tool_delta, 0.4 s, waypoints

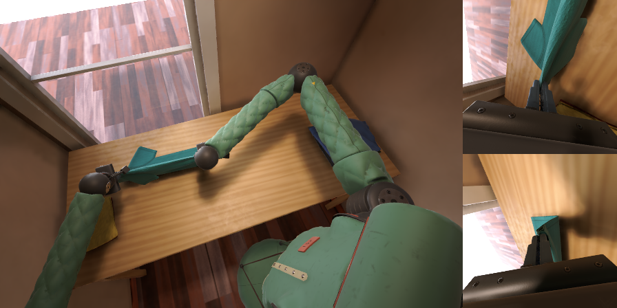R -126 857 459, -18 84 52, 26 55 -80, 4. L -493 842 348, -18 83 52, 27 55 -79, 4. Base. Camera 1001, 0 88 47, 100 0 0

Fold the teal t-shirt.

R500525497508500500496 L499530498508500500502 B500500500
